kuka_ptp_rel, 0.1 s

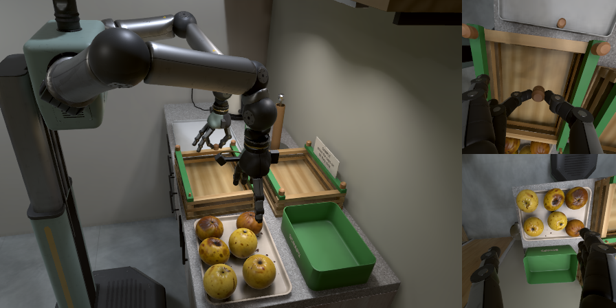R joints -37 126 28 98 -70 25 33, 505 -454 302, 0 0 -100, 0 100 0, 126, tips 0 -75 145, 23 74 147, 0 74 147, -23 74 147. L joints 99 16 -114 93 -69 11 -8, 512 59 154, -7 0 -100, 99 10 -7, 15, tips 0 16 144, 23 -85 142, 0 -17 145, -23 -78 145. Torso joints 919. Base. Camera 278 -1125 863, 21 83 -53, 98 -21 5

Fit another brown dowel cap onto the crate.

L: PTP_REL {A1 -0.51, A2 -2.40, A3 1.00, A4 0.25, A5 -0.36, A6 -0.47, A7 2.71}
L: GRIP(0.3)
